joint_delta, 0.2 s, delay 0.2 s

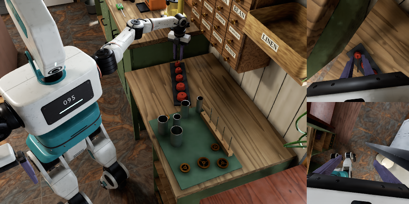R joints -2 123 35 117 -45 99 -125, 300 -310 396, -1 0 -100, -22 -97 0, 128. L joints 98 118 -108 42 -85 80 -147, -20 818 84, 0 1 -100, 95 31 0, 30. Torso joints 312. Base. Camera 852 -265 1128, -49 48 -72, 71 70 -2

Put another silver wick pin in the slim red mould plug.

R500496497506496496502500 L506507537510466524505500 T504 B500500500
